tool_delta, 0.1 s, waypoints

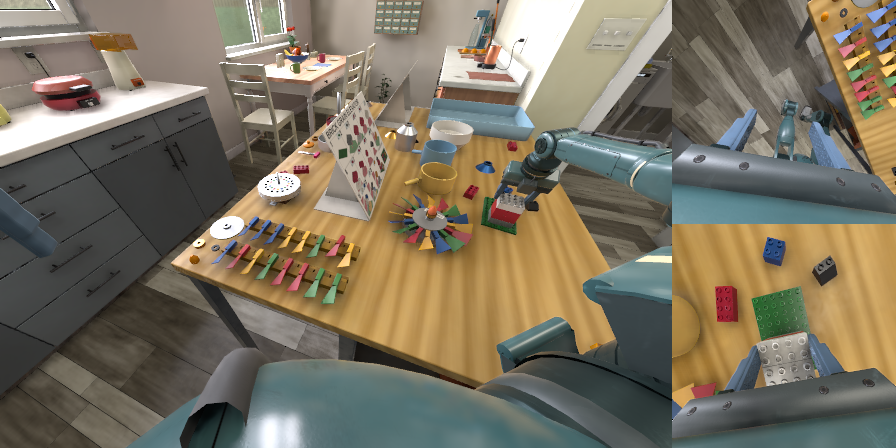R 530 418 555, 17 94 29, 87 -1 -49, 63. L -344 178 140, -2 100 0, 90 1 43, 73. Base. Head -20 44. Camera 1298, 0 69 73, 100 0 0

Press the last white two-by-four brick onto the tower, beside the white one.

R498501507499499500490 L502503500500500500500 B500501500 E501500
